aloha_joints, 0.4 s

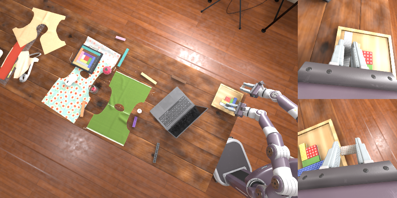R joints -5 48 43 35 -121 -22 -77, 710 -56 931, 60 38 -70, 54 -84 0, 38. L joints -26 38 59 37 109 -52 121, 612 111 917, 56 56 -61, 70 -71 -1, 20. Torso joints 726. Base. Camera 661 708 2226, 14 -4 -99, -31 -95 -1
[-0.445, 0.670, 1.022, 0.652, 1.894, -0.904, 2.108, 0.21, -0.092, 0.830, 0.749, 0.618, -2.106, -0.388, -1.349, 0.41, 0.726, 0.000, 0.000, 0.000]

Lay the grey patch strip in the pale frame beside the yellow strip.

[-0.444, 0.673, 1.018, 0.649, 1.893, -0.902, 2.106, 0.00, -0.106, 0.881, 0.691, 0.607, -2.131, -0.391, -1.312, 0.30, 0.726, 0.000, 0.000, 0.000]
